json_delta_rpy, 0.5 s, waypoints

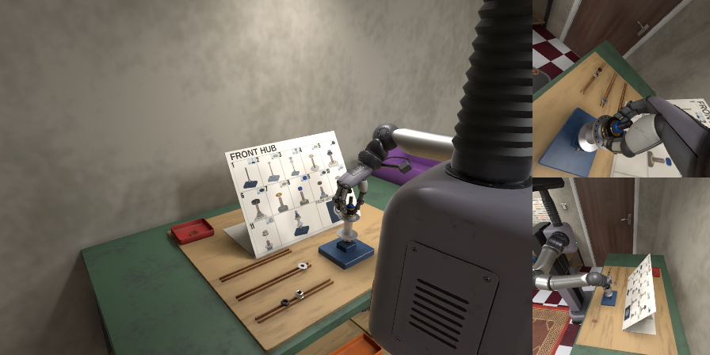R 395 -360 153, 0 0 -100, 42 91 0, 30, tips 13 18 105, 20 60 106, 5 60 105, -8 36 47. Base. Camera -14 341 549, 67 -65 -37, -70 -72 -1

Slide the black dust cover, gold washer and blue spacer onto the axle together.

{"arm": {"position": {"x": 0.2, "y": -0.7, "z": -3.8}, "rotation": {"roll": 0.0, "pitch": 0.0, "yaw": 0.5}, "grip": 0.39, "thumb": {"thumb_x": -0.1, "thumb_y": -1.2, "thumb_z": 0.1}, "index": {"index_x": 0.1, "index_y": 2.1, "index_z": 0.1}, "middle": {"middle_x": 0.0, "middle_y": 2.1, "middle_z": 0.1}, "ring": {"ring_x": 0.0, "ring_y": 0.0, "ring_z": -0.1}}, "base": {"forward": -0.1, "left": 0.1, "turn_left": 0.0}}
